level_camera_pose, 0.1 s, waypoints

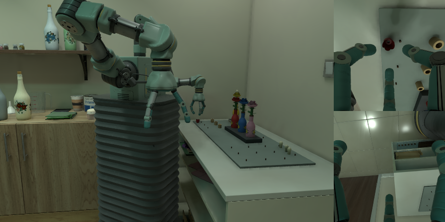R -16 171 773, 0 100 0, 47 0 88, 142, tips 0 -82 147, 71 41 147, -71 41 147. L 238 363 1861, 0 100 -1, 79 0 62, 51, tips 0 33 147, 29 -17 147, -29 -17 147. Base. Camera 451, 0 19 98, 100 -1 0
R496543443500600500547500588142t500500500i500500500m500500500 L559591715500600499579500562051t500500500i500500500m500500500 B500500500

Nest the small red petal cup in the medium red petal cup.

L559594716500600500579500561051i499501500m501501500
